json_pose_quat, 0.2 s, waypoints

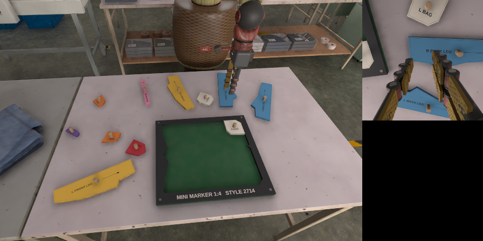R 575 74 890, 0 -1 -100, -100 1 0, 34. Base. Camera 1204 -140 1401, -65 1 -76, 0 100 1
{"arm": {"position": [0.575, 0.074, 0.890], "rotation": [0.001, 0.703, -0.711, 0.003], "gripper": 0.034}, "base": [0.000, 0.000, 0.000]}

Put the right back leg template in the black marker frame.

{"arm": {"position": [0.529, 0.075, 0.884], "rotation": [0.000, 0.705, -0.709, 0.000]}}
